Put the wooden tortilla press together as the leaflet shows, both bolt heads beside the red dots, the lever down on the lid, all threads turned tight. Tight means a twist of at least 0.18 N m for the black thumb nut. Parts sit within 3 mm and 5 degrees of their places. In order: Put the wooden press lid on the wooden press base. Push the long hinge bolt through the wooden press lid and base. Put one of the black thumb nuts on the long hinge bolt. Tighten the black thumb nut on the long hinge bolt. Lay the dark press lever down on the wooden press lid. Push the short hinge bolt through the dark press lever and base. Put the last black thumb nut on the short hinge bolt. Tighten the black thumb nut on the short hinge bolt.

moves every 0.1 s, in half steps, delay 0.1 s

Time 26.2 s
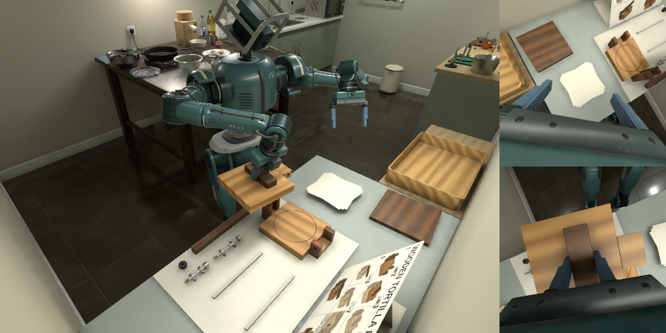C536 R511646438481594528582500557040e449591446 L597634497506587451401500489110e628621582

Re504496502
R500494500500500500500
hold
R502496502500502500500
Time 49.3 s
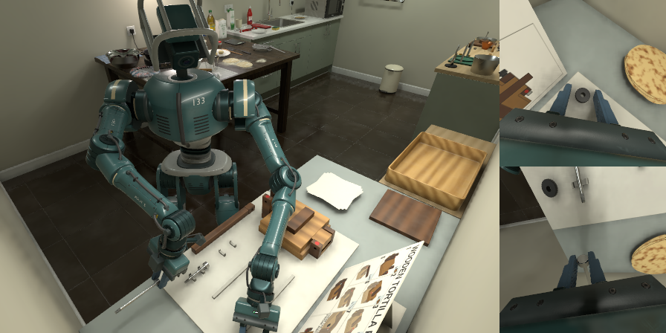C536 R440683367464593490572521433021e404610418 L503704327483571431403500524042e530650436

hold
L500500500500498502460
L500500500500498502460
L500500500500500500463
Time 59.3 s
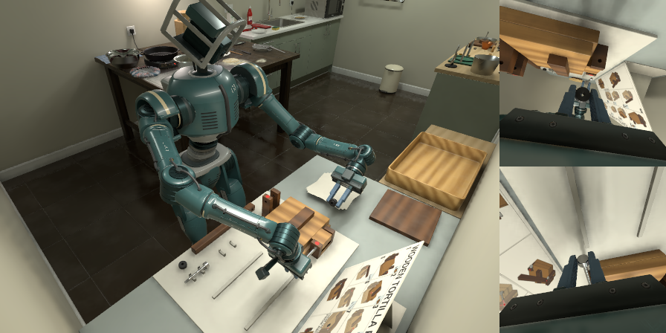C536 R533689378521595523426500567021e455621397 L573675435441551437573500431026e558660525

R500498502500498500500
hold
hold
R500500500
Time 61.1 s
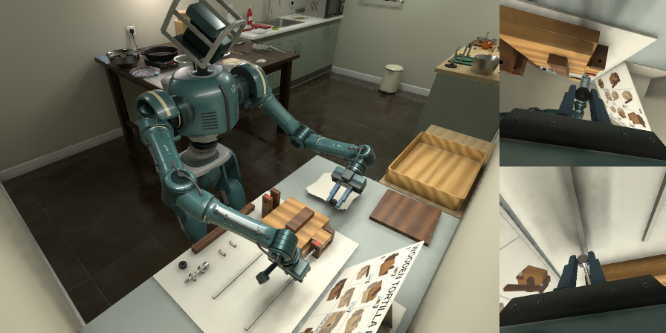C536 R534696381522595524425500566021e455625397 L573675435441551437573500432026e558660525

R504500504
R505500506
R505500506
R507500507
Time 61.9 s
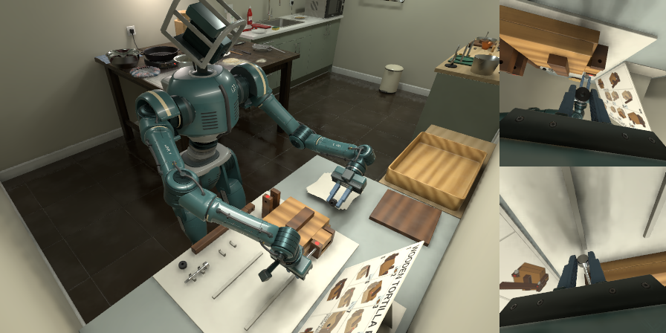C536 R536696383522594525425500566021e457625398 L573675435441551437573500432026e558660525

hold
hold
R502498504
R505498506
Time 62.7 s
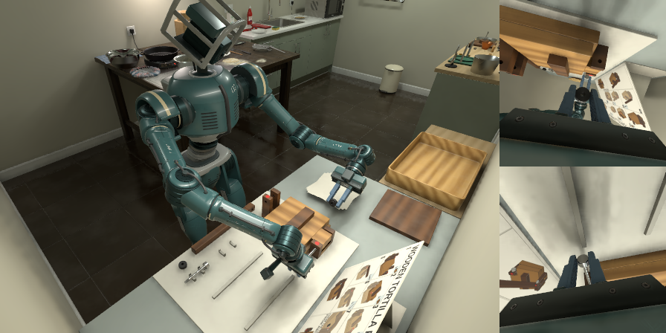C536 R537696384522594525425500566021e458624398 L573675435441551437573500432026e558661525

R502500504
R504498504
R504498504
R504498504
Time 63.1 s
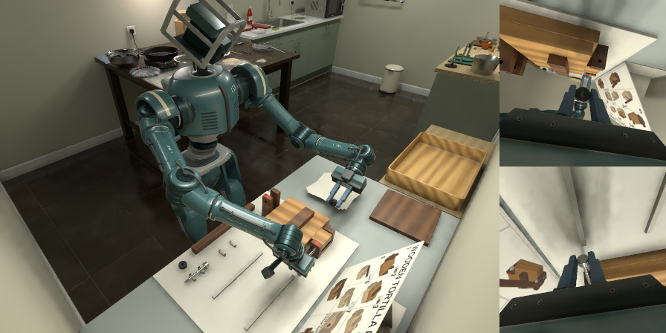C536 R538696385522594525425500566021e458624399 L573675435441551437573500432026e558660525

hold
R502500502
hold
hold
R502500504
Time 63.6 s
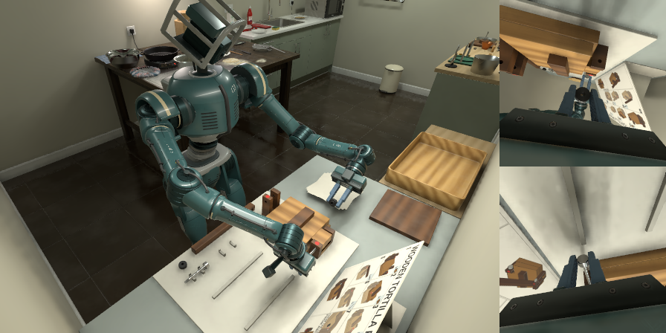C536 R538696386522594525425500566021e459624399 L573675435441551437573500432026e558660525

R507498505
R509498507
R507498507
R507500505
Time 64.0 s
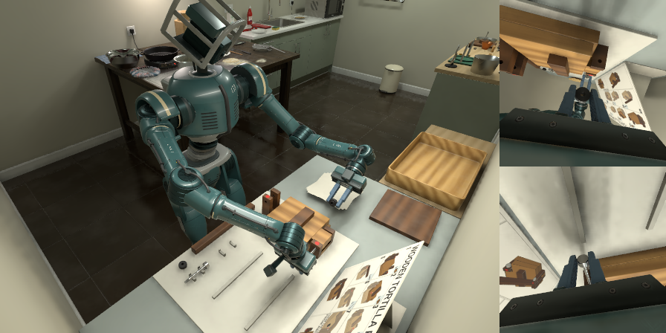C536 R539696387522594525425500566021e459624399 L573675435441551437573500432026e558660525

R505500506
R505500506
R502500504
R502500504
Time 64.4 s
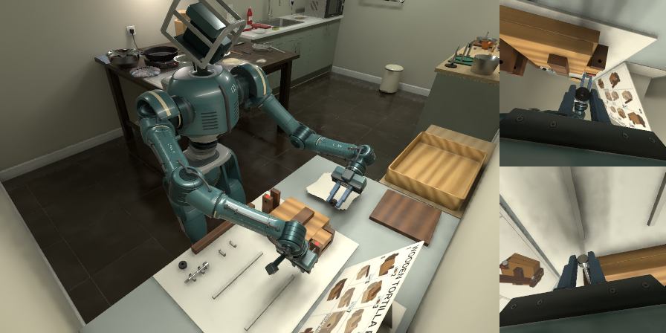C536 R540696388522594525425500566021e460624400 L573675435441551437573500432026e558660525

R502500504
R505500506
R504500504
hold
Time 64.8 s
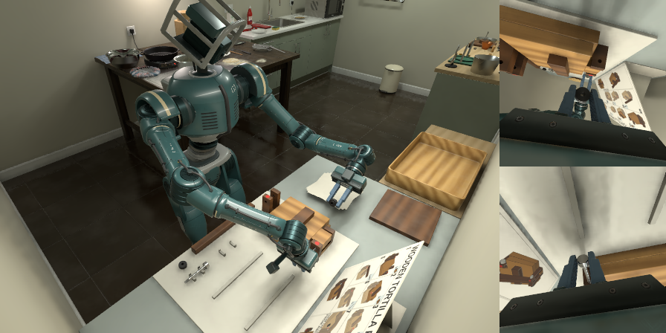C536 R541696389522594525425500566021e461624400 L573675435441551437573500432026e558660525

R500498502
hold
hold
R507500505 L503514494504500496500
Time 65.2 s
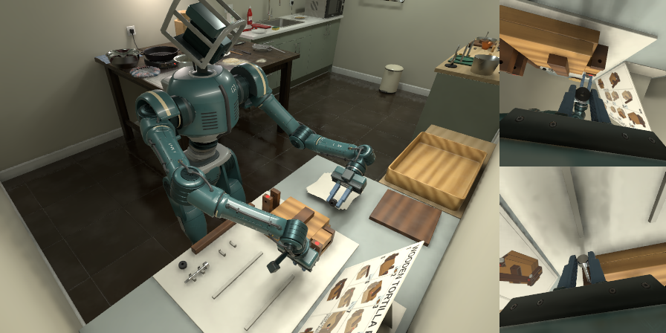C536 R541696389522594525425500566021e461624400 L573675435441551437573500432026e558660525

R514500513 L509532487509500491500
R518500520 L513554476516500484500
R518500520 L519566472522498479500
R521500522 L515558474518498482500
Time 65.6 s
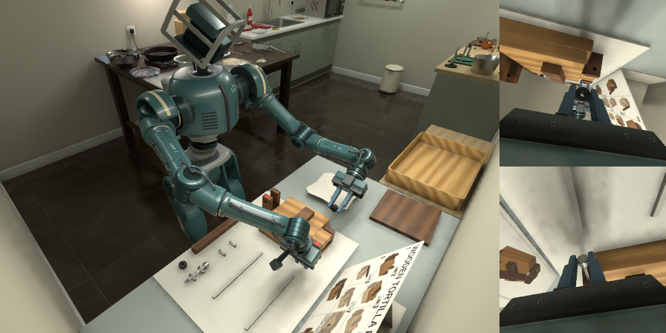C536 R544696391522594525425500566021e463624401 L575682432444559441573500431026e559658522

R521500522 L512540483513498486500
R516498516 L507520493507498491500
R509500511
R507500509 L500500500
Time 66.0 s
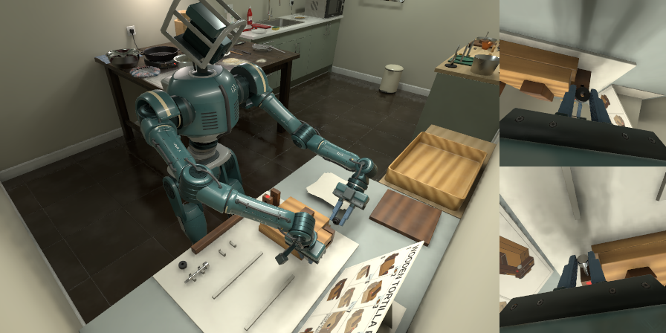C536 R548696396522594525425500566021e466625403 L578691428452570448574500432026e559655517

R509500509
R509498509
R507498509
R507498507
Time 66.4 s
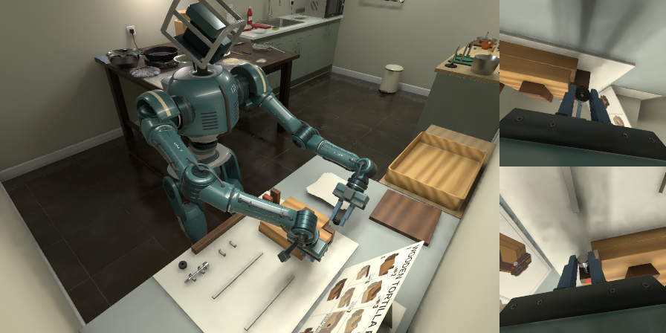C536 R549696398522594525425500566021e467625404 L577691428452570448574500432026e559655517

R505500506
R505500506
R504502504
R502500504
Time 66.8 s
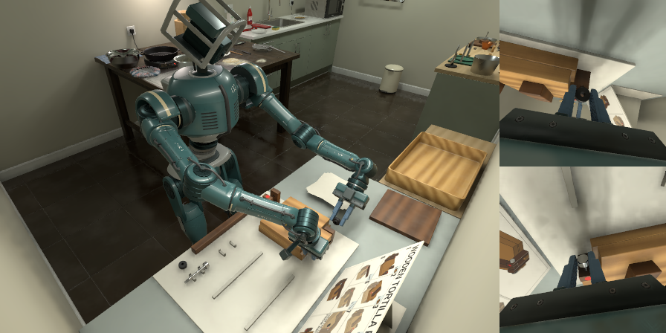C536 R551696399522594525425500566021e468625405 L577691428452570448574500432026e559655517

R502498504
R504498504
R505500506
hold
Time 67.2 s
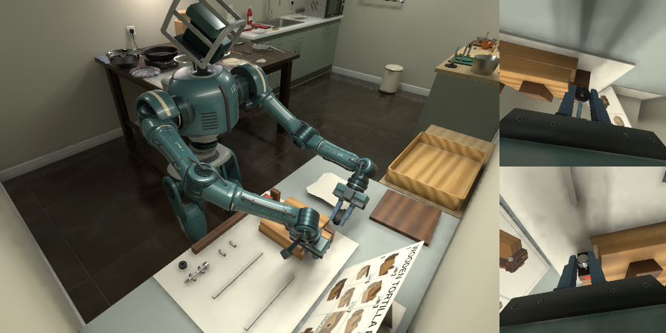C536 R551696400522594525425500566021e469625405 L577691428452570448574500432026e559655517

hold
hold
R502498504500500500490
R507498507
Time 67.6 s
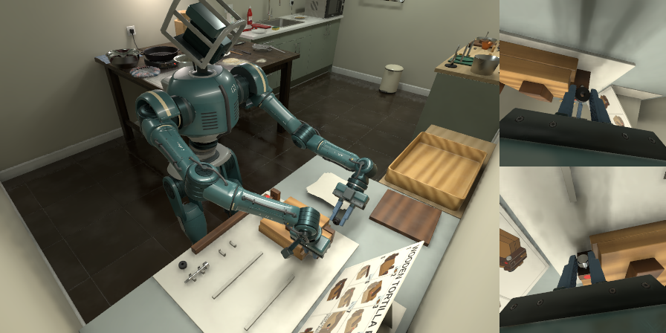C536 R552696400522594525425500566021e469625406 L577691428452570448574500432026e559655517

R509498509e513494507
R507500507e511494505
R507500505
R505500506
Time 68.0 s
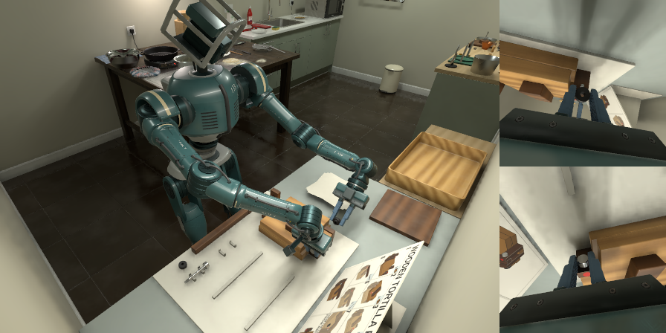C536 R553696402522594525425500566021e471624407 L577691428452570447574500432026e559654517

R504498504
hold
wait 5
R502498504
R505498506
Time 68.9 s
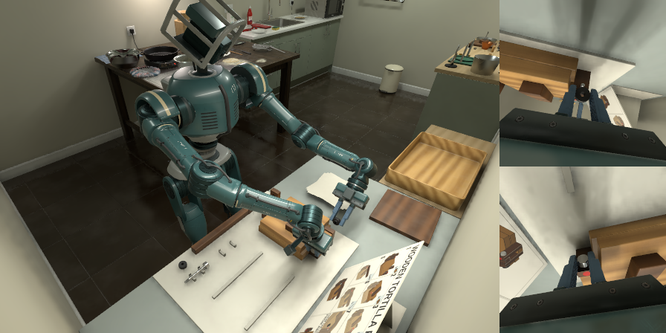C536 R554696402522595524425500566021e471625407 L577691428452570448574500432026e559655517

hold
hold
R502500504
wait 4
L500506500
L500514502
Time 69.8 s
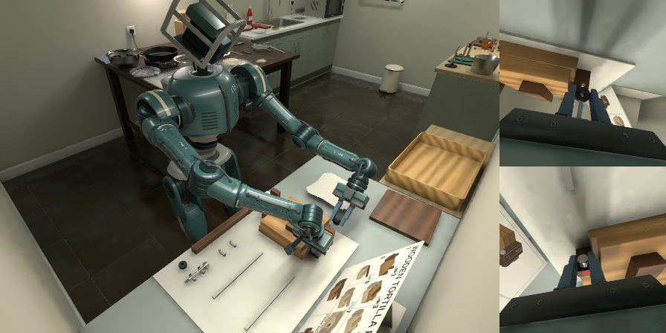C536 R554696403522595524425500566021e471624407 L577691428452570448574500432026e559655517

L498520502
L498522502502500500500
L500520502
L500516500502498500500
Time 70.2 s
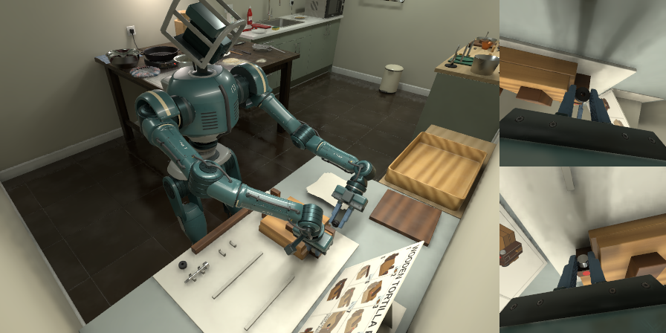C536 R554696403522595524425500566021e471624407 L577695429452571448574500432026e558655517

L498510498
L496504496
L498502496
L498502496
